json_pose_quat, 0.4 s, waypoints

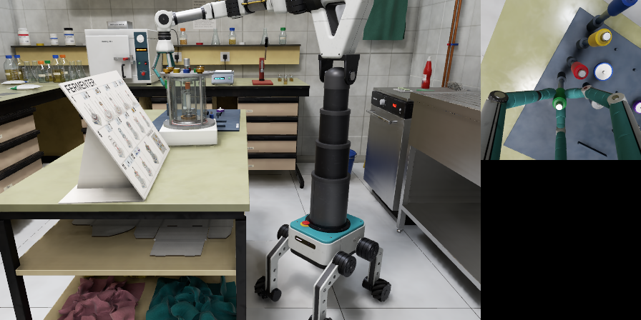R 371 -717 981, 0 0 -100, -77 64 0, 14, tips 0 -15 198, 11 7 198, -11 6 198. Base. Camera 1223 870 1157, -61 -74 -30, -77 64 0
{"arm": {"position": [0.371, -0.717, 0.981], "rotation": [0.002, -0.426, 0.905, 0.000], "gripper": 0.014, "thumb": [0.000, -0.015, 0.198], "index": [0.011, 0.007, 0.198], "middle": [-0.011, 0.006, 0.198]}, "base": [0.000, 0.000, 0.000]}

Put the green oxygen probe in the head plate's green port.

{"arm": {"position": [0.370, -0.716, 1.049], "gripper": 0.000, "thumb": [0.000, -0.005, 0.194], "index": [-0.003, -0.003, 0.192], "middle": [0.003, -0.002, 0.192]}}
